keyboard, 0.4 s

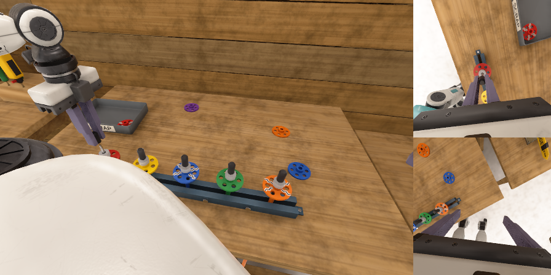R 373 221 148, 0 100 0, 66 0 -75, 128. L -291 335 372, 0 100 0, 31 0 95, 17. Base. Head 49 42. Camera 514, 0 67 74, 100 0 0

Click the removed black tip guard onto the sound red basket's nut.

L> f24 x17
